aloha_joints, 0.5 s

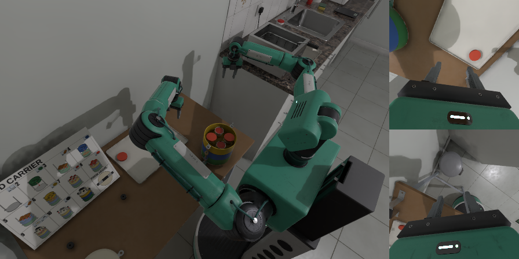R joints 101 66 -97 86 -86 93 -113, 607 -500 180, 1 0 -100, -73 -68 -1, 55. L joints 112 5 -118 75 -61 70 -9, 646 -39 160, 1 -4 -100, 93 37 -1, 65. Torso joints 576. Base. Camera 93 538 1034, 36 -52 -78, -76 -65 8
[1.947, 0.096, -2.065, 1.315, -1.060, 1.214, -0.152, 0.59, 1.759, 1.152, -1.687, 1.508, -1.500, 1.622, -1.964, 0.50, 0.576, 0.000, 0.000, 0.000]

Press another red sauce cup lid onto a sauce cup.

[1.753, -0.006, -2.142, 0.927, -1.061, 1.237, -0.046, 0.59, 1.760, 1.153, -1.687, 1.510, -1.499, 1.622, -1.963, 0.50, 0.576, 0.000, 0.000, 0.000]
